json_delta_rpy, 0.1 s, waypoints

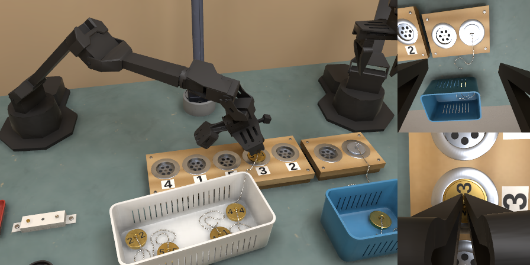R 270 117 58, -9 37 -92, 99 16 -3, 2. L 257 367 260, 3 -4 -100, 7 100 -4, 66. Camera 912 -71 667, -76 6 -64, 8 100 0

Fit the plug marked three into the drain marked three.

{"right": {"position": {"x": 1.1, "y": 0.1, "z": -1.1}, "rotation": {"roll": -0.6, "pitch": -0.3, "yaw": 0.2}, "grip": 0.25}, "left": {"position": {"x": 1.0, "y": -0.7, "z": 0.7}, "rotation": {"roll": -0.1, "pitch": 0.2, "yaw": -0.3}}}
